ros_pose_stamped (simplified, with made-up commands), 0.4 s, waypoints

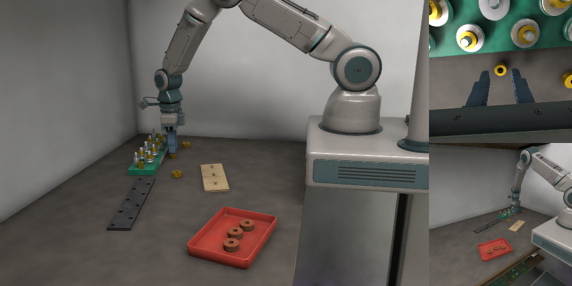R 598 -90 838, 0 -1 -100, 17 -98 1, 31. Base. Camera 169 1090 1252, 23 -92 -31, -97 -23 -3
pose: {position: {x: 0.5983, y: -0.0899, z: 0.8381}, orientation: {x: 0.996, y: 0.087, z: -0.002, w: 0.003}}
gripper: {position: 0.0313}
base: {forward: 0.0000, left: 0.0000, turn_left: 0.000}

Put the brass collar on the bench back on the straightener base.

pose: {position: {x: 0.5988, y: -0.0890, z: 0.8165}, orientation: {x: 0.996, y: 0.087, z: -0.002, w: 0.003}}
